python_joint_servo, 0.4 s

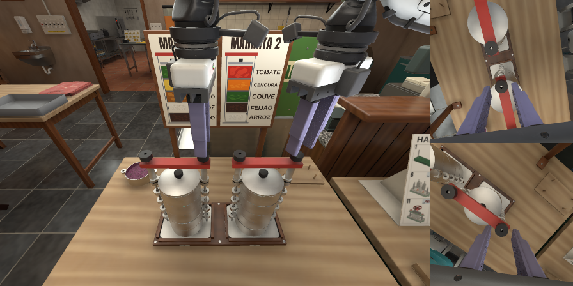R joints 116 40 -88 97 -67 106 -148, 432 -183 332, 0 0 -100, 48 -88 0, 40. L joints 145 5 -128 83 -31 79 137, 432 26 337, 0 0 -100, -100 9 0, 40. Torso joints 364. Base. Head 0 37. Camera 157 0 547, 80 0 -61, 0 -100 0
right.servo_j([2.030, 0.694, -1.533, 1.685, -1.171, 1.849, -2.587])
right.gripper.move(0.040)
left.servo_j([2.524, 0.091, -2.227, 1.442, -0.536, 1.381, 2.387])
left.gripper.move(0.040)
torso.move(0.364)
base.move(0.000, 0.000, 0.000)
head.move(-0.002, 0.651)

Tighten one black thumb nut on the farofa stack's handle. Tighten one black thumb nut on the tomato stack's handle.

right.servo_j([1.981, 0.712, -1.533, 1.730, -1.208, 1.815, -2.669])
left.servo_j([2.539, 0.060, -2.300, 1.493, -0.491, 1.290, 2.647])
